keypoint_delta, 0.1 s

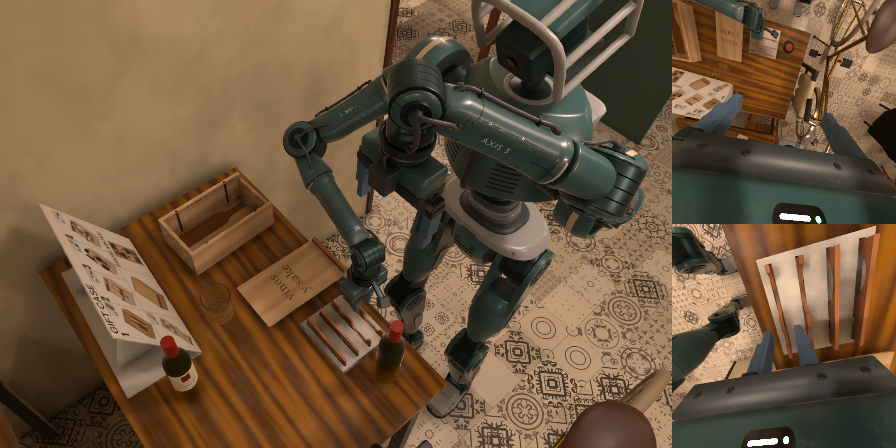R 104 1199 686, 0 100 0, -77 0 -64, 28. L 102 604 492, 0 100 0, 65 0 -76, 110. Base. Camera 2025, 3 79 61, 100 -4 0

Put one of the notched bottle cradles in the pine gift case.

R501523501501500499501500499 L500500500 B500500500
